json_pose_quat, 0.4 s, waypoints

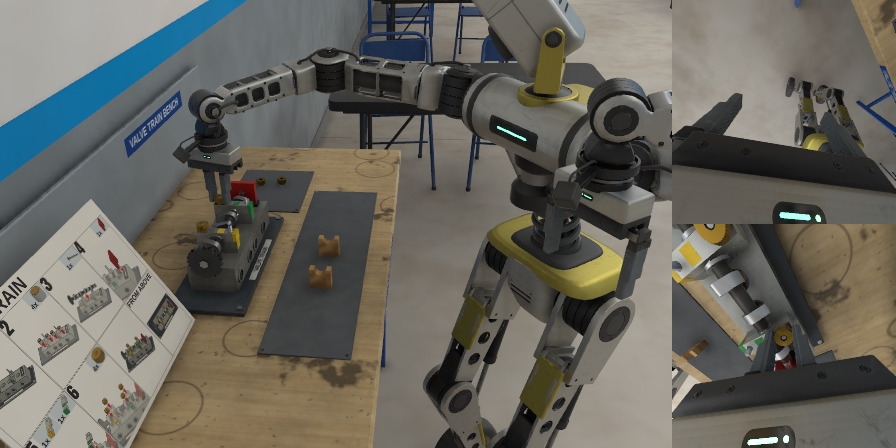R 529 -441 127, 0 0 -100, 63 -78 0, 24. L 257 311 292, 0 0 -100, 0 -100 0, 110. Base. Camera 833 748 745, -38 -77 -50, -89 46 -4
{"right": {"position": [0.529, -0.441, 0.127], "rotation": [0.002, 0.943, 0.334, 0.001], "gripper": 0.024}, "left": {"position": [0.257, 0.311, 0.292], "rotation": [0.000, -1.000, 0.000, 0.000], "gripper": 0.110}, "base": [0.000, 0.000, 0.000]}

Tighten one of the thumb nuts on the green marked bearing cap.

{"right": {"position": [0.528, -0.441, 0.128], "rotation": [0.001, 0.944, 0.329, 0.001], "gripper": 0.037}, "left": {"position": [0.258, 0.310, 0.292]}}
